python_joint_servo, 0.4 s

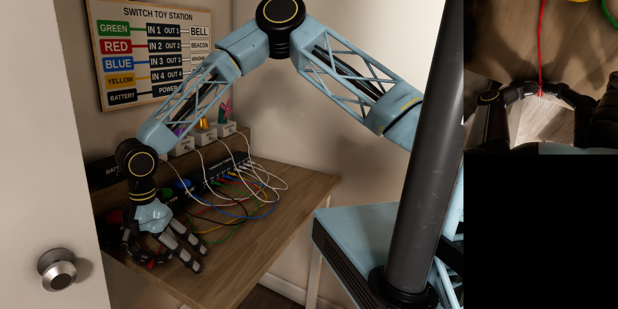R joints -31 55 52 106 -55 52 -139, 296 589 7, -2 -5 -100, -35 -94 5, 5, tips 0 -16 159, 30 124 157, 0 12 161, -30 125 157. Torso joints 438. Base. Camera -346 504 528, 92 -17 -35, -18 -98 0
arm.servo_j([-0.539, 0.964, 0.910, 1.847, -0.963, 0.913, -2.424])
arm.gripper.move(0.005)
arm.move_thumb(0.000, -0.016, 0.159)
arm.move_index(0.030, 0.124, 0.157)
arm.move_middle(0.000, 0.012, 0.161)
arm.move_ring(-0.030, 0.125, 0.157)
torso.move(0.438)
base.move(0.000, 0.000, 0.000)

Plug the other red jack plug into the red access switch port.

arm.servo_j([-0.537, 0.961, 0.913, 1.846, -0.959, 0.917, -2.426])
arm.gripper.move(0.000)
arm.move_thumb(0.000, -0.013, 0.156)
arm.move_index(0.030, 0.120, 0.161)
arm.move_middle(0.000, 0.005, 0.157)
arm.move_ring(-0.030, 0.120, 0.161)
